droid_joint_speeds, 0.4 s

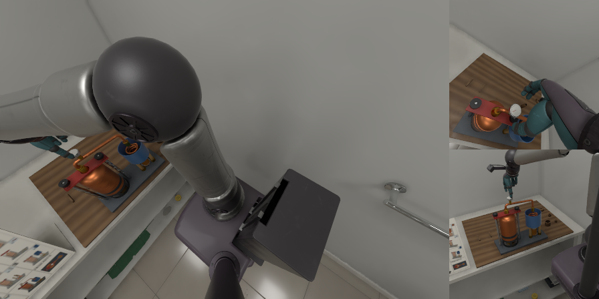R joints -30 11 -3 96 -29 45 51, 536 187 1131, 2 0 -100, 99 -14 2, 62, tips 15 8 125, 24 86 125, 6 85 125, -10 40 66, -22 39 59. Torso joints 678. Base. Camera -19 100 1548, 30 -42 -86, -81 -58 0

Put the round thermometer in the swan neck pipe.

[0.00, -0.25, 0.02, 0.02, 0.06, 0.22, -0.10, 0.35, 0.000, 0.000, 0.000, 0.000, 0.000, 0.000, 0.000, 0.000, 0.000, 0.000, 0.000, 0.000, 0.000, 0.000, 0.000, 0.000, 0.000, 0.000, 0.000]
